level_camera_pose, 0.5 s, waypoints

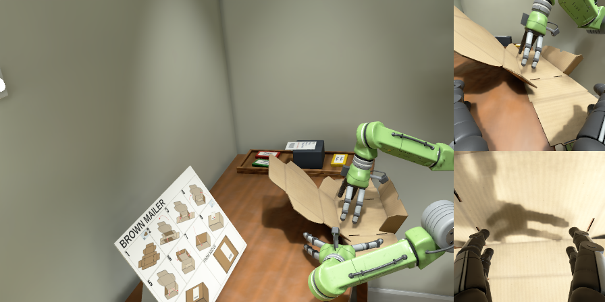R 292 825 1436, -30 95 5, -15 0 -99, 126, tips 19 -74 146, 18 74 147, -18 74 147, -18 -74 147. L 234 820 1225, 33 21 92, 94 0 -33, 126, tips 19 101 127, 18 -102 129, -18 -101 129, -18 103 129. Base. Camera 1638, -4 38 92, 99 12 0
R573706609470595505485500401126t500500500i500500500m500500500r500500500 L558705556533521592594500467126t500500500i500500500m500500500r500500500 B500500500

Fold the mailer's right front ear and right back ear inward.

R570713608469595507479500402124t500500501i500500501r500500499 L556702556533519592594485469126t500501499m500499500r500499500
